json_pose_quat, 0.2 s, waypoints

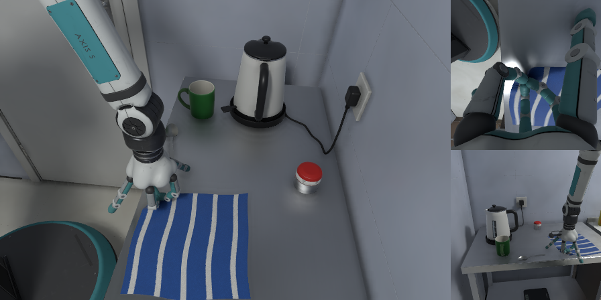R 411 -356 13, 0 0 -100, -2 -100 0, 0, tips 0 -8 135, 103 -34 138, 5 5 134, -6 5 134, -99 -32 141. Camera 243 -781 608, 47 53 -70, 77 -64 3
{"arm": {"position": [0.411, -0.356, 0.013], "rotation": [0.000, -1.000, 0.011, -0.001], "gripper": 0.000, "thumb": [0.000, -0.008, 0.135], "index": [0.103, -0.034, 0.138], "middle": [0.005, 0.005, 0.134], "ring": [-0.006, 0.005, 0.134], "little": [-0.099, -0.032, 0.141]}}

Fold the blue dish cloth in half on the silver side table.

{"arm": {"position": [0.412, -0.371, 0.021], "rotation": [0.000, -1.000, 0.011, 0.000], "gripper": 0.004, "thumb": [0.000, 0.010, 0.117], "index": [0.100, -0.033, 0.140], "middle": [-0.006, -0.008, 0.120], "ring": [0.006, -0.008, 0.120], "little": [-0.100, -0.033, 0.139]}}
